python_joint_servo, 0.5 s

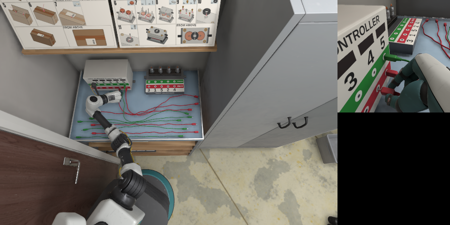R joints 41 20 55 -42 -98 138, 508 -576 949, 31 -57 -76, -81 -58 11, 1, tips 13 35 124, 16 57 126, 7 45 63, -10 43 56, -22 42 51. Torso joints 354. Base. Camera -114 -293 2094, 20 -28 -94, -83 -56 -1
arm.servo_j([0.719, 0.349, 0.965, -0.738, -1.706, 2.401])
arm.gripper.move(0.001)
arm.move_thumb(0.013, 0.035, 0.124)
arm.move_index(0.016, 0.057, 0.126)
arm.move_middle(0.007, 0.045, 0.063)
arm.move_ring(-0.010, 0.043, 0.056)
arm.move_little(-0.022, 0.042, 0.051)
torso.move(0.354)
base.move(0.000, 0.000, 0.000)

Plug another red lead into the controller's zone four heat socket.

arm.servo_j([0.735, 0.349, 0.933, -0.739, -1.686, 2.410])
arm.gripper.move(0.000)
arm.move_thumb(0.018, 0.064, 0.112)
arm.move_index(0.022, 0.027, 0.111)
arm.move_ring(-0.011, 0.043, 0.056)
arm.move_little(-0.021, 0.042, 0.051)
